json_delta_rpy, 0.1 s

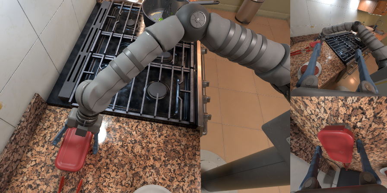R 746 -341 42, 45 18 -87, -82 46 -34, 124. L 354 -36 407, 31 -90 -29, -94 -34 3, 124. Camera 619 -110 687, -24 -45 -86, -93 36 7

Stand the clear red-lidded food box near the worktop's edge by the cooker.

{}
